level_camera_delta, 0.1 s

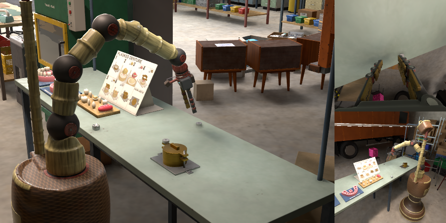R 120 786 2197, 27 94 22, -27 -14 95, 50. Base. Camera 1786, 0 35 94, 100 0 0

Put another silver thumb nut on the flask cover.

R516505535484462504500 B500500500
